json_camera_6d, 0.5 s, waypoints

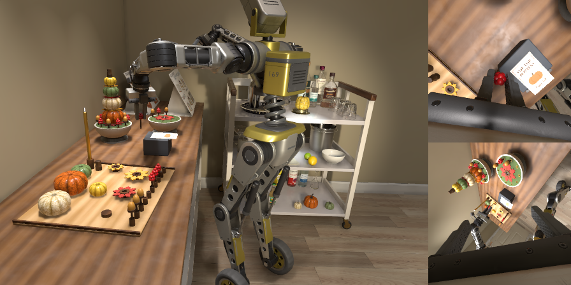R -81 -481 1695, -47 80 -36, 62 60 51, 110. L -312 -111 1293, -13 86 49, 86 -14 49, 21. Base. Camera 520, 4 -94 -34
{"right": {"position": [-0.081, -0.481, 1.695], "rotation": [-0.625, -0.012, 0.781, 0.623, 0.595, 0.508], "gripper": 0.110}, "left": {"position": [-0.312, -0.111, 1.293], "rotation": [-0.490, -0.483, 0.725, 0.862, -0.144, 0.487], "gripper": 0.021}, "base": [0.000, 0.000, 0.000]}

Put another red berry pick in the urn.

{"right": {"position": [-0.081, -0.481, 1.695], "rotation": [-0.625, -0.011, 0.780, 0.622, 0.596, 0.507], "gripper": 0.110}, "left": {"position": [-0.330, -0.173, 1.478], "rotation": [-0.488, -0.486, 0.725, 0.862, -0.141, 0.486], "gripper": 0.018}, "base": [0.000, 0.000, 0.000]}
